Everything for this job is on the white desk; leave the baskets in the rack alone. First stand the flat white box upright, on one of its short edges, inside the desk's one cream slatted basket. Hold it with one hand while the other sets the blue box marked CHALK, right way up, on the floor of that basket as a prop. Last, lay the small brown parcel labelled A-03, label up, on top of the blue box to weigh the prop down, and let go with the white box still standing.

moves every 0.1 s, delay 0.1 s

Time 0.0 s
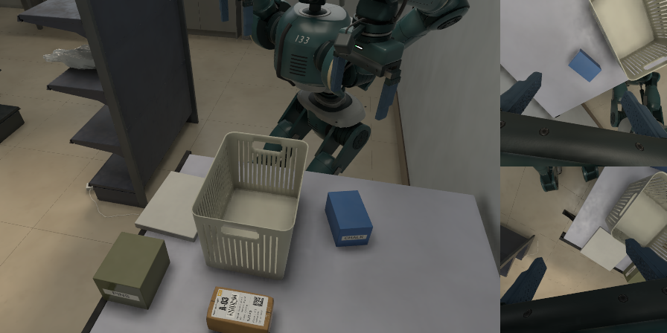C541 R489590494500600499553500415110e490554566 L549593402500600500448500586110e601563451

hold
L501500500
L505502498500498500500
L511506495499494499500
L518511493499490499500
L525516491498486498500
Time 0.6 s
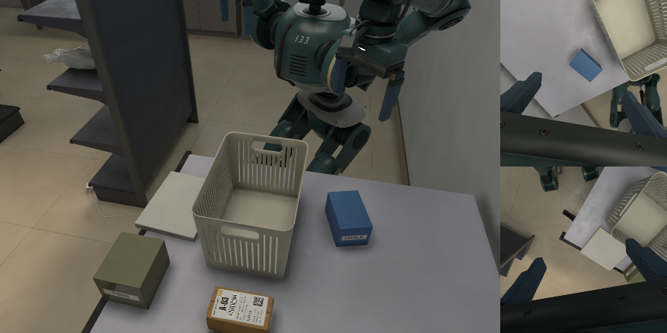C541 R489590494500600499553500415110e490554566 L551594401501600500445501583110e602564451

L532521489498483498500
L537527489498480498500
L539533489499478498500
L540540491499477497500
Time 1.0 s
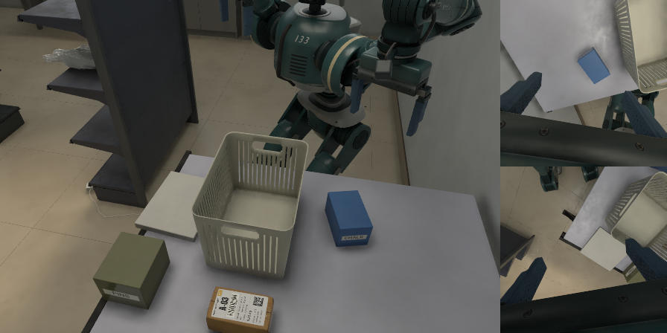C541 R489590494500600499553500415110e490554566 L564602397504600498427504568110e611568452

L539546493500477497500e528522502
L536552497500477497500e529528500
L531557500500478497500e528530499
L523560504500480498500e525531499
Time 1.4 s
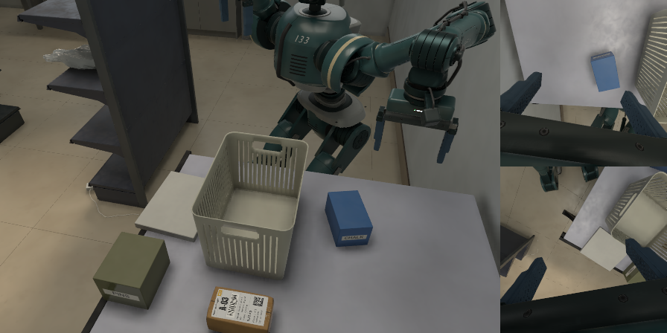C541 R490590494500600499553500415110e490554566 L580621394508600499409507540110e623577453

L515563508500482499500e522533498
L506563511500484499500e518534496
L497560514500487499500e514534494
L489556517500489500500e511532494
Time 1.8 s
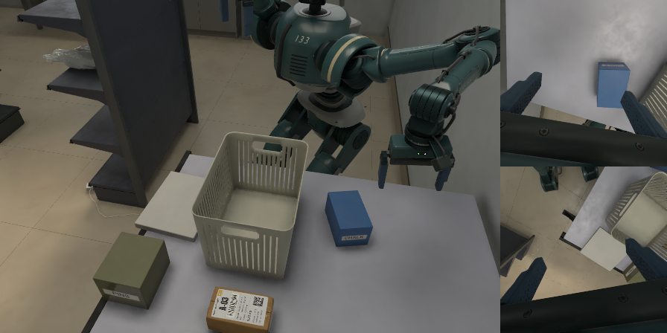C541 R490590493500600499553500415110e490554566 L588647397510600501401509514110e632591452

L483551519500491502500e507531493
L478545520499493503500e505530493
L476539521499495503500e502529492
L475532520499496503500e500524492
